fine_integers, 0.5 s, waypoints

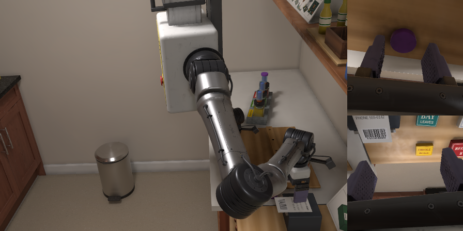R 280 -350 1066, 0 0 -100, 0 -100 0, 94. L 192 118 897, 0 0 -100, -13 -99 0, 55. Base. Camera -105 -1217 1861, 3 87 -49, 99 -8 -8
28022,-34981,106646,31407,36,6,9400,19178,11828,89703,-31301,2062,23,5469,0,0,0

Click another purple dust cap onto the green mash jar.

28021,-35000,106652,31406,35,5,9400,19102,12058,87546,-31319,2069,28,1469,-1,-2,3
